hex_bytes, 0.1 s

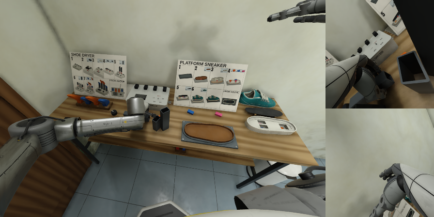R 347 67 432, -42 30 86, 89 -4 45, 104, tips 9 -10 133, 25 112 135, 7 113 135, -11 113 131. L -116 604 500, -14 99 2, -16 0 -99, 39, tips 14 -24 134, 25 -79 135, 7 -79 135, -11 -44 71. Base. Camera 631, 0 73 69, 100 0 0

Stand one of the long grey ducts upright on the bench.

8008008008008008000008008008008008008008008008008008008008008008008008008009688027EF7FF80080080080080E7F9800800800800800800
